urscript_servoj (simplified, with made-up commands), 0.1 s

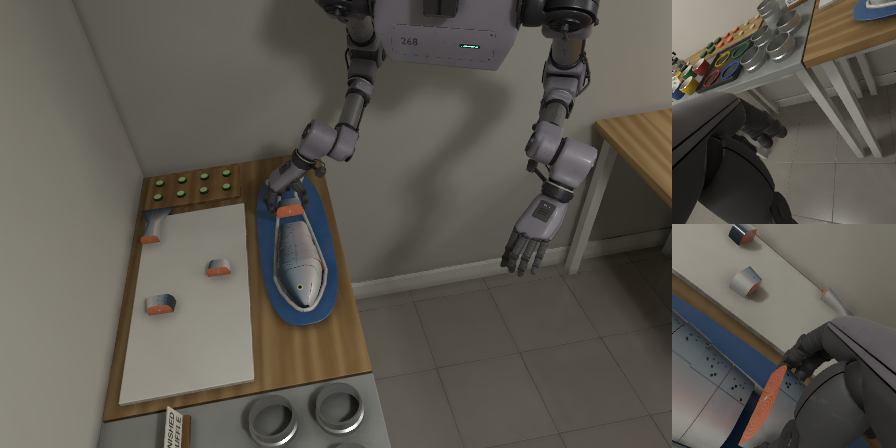R joints -48 5 118 -35 -57 79, 164 -370 87, -1 1 -100, 51 -86 -1, 64, tips 15 6 125, 24 87 126, 5 84 125, -12 43 56, -28 40 50. L joints -45 5 139 19 -60 -26, 219 235 149, 0 0 -100, -90 44 0, 96, tips 15 12 123, 26 -105 124, 5 -106 125, -16 -106 122, -40 -102 103. Torso joints 710. Base. Camera 1115 200 1027, -67 -31 -68, -35 93 -8
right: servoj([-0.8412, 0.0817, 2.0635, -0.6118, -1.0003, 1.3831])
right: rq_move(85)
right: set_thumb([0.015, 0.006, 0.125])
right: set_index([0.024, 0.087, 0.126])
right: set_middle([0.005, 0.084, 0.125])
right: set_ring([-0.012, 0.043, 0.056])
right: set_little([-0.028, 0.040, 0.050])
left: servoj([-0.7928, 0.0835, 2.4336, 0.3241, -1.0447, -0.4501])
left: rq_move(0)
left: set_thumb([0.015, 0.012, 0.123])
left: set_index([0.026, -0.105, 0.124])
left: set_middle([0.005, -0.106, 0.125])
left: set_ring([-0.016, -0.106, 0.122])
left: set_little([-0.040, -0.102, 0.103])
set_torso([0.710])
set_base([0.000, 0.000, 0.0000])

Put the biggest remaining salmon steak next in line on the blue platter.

right: servoj([-0.7977, 0.0709, 1.9511, -0.6430, -0.9528, 1.4081])
right: rq_move(124)
right: set_thumb([0.016, 0.021, 0.125])
right: set_index([0.023, 0.080, 0.126])
right: set_middle([0.005, 0.076, 0.124])
right: set_little([-0.027, 0.040, 0.051])
left: servoj([-0.7926, 0.0823, 2.4336, 0.3242, -1.0452, -0.4510])
